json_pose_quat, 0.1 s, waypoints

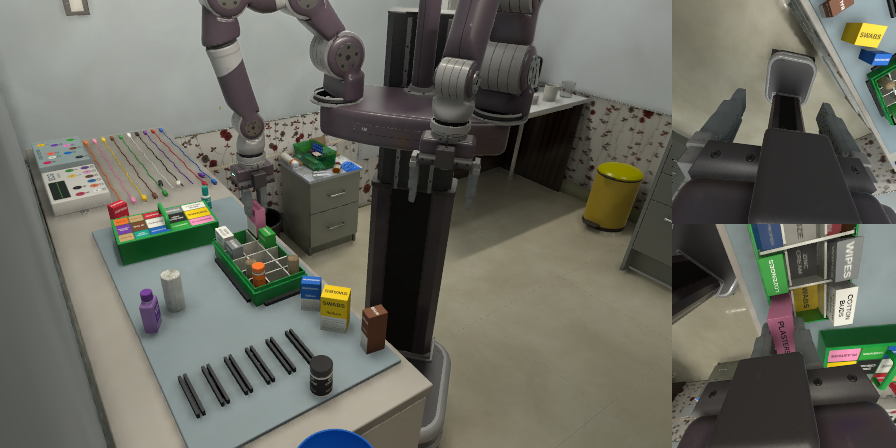R 214 -352 132, 0 1 -100, 77 -64 -1, 27. L 336 99 299, 0 0 -100, 0 -100 0, 94. Base. Camera 1185 134 718, -83 -24 -50, -28 96 2
{"right": {"position": [0.214, -0.352, 0.132], "rotation": [0.003, -0.906, -0.423, 0.001], "gripper": 0.027}, "left": {"position": [0.336, 0.099, 0.299], "rotation": [0.001, -1.000, 0.000, 0.001], "gripper": 0.094}, "base": [0.000, 0.000, 0.000]}

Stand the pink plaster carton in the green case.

{"right": {"position": [0.213, -0.353, 0.122], "rotation": [0.001, -0.906, -0.423, 0.000], "gripper": 0.026}, "left": {"position": [0.336, 0.100, 0.299], "rotation": [0.001, -1.000, 0.000, 0.000]}}
